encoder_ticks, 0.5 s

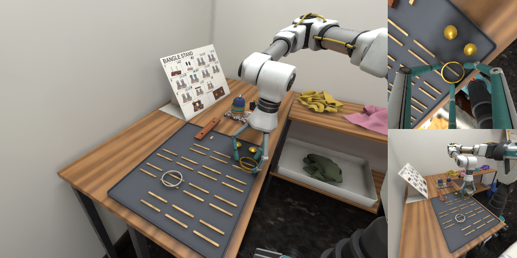R joints 102 52 -106 134 -100 75 73, 355 -123 25, 6 6 -100, -98 -18 -7, 67, tips 0 -40 199, 35 20 200, -34 20 200. Torso joints 251. Camera 270 389 485, 42 -71 -56, -85 -52 1
3211,2638,841,3571,911,2906,2874,67,0,-40,199,35,20,200,-34,20,200,251

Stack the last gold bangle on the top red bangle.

3205,2637,836,3571,897,2901,2878,44,0,-27,197,18,11,197,-18,11,197,251
